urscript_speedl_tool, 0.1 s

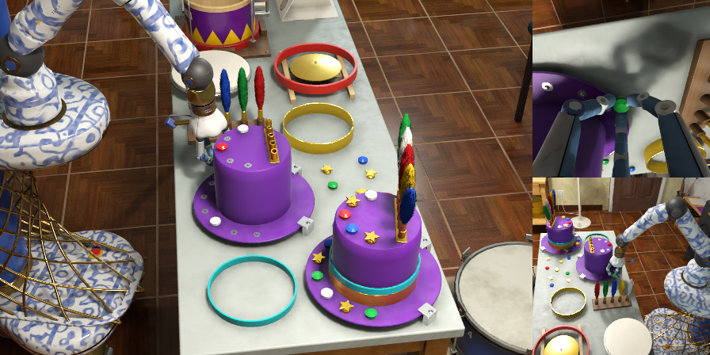R -155 1202 1541, 9 99 5, 52 -9 85, 19, tips 0 -18 146, 16 9 146, -15 9 146. Base. Camera 1260, -1 64 77, 100 2 0

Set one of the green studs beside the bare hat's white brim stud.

speedl(in_tool([0.005, -0.232, -0.063, -0.03, -0.11, 0.62]), a=5)
rq_move(246)
set_thumb([0.000, 0.000, 0.000])
set_index([0.000, 0.000, 0.000])
set_middle([0.000, 0.000, 0.000])
set_base([0.000, 0.000, 0.00])
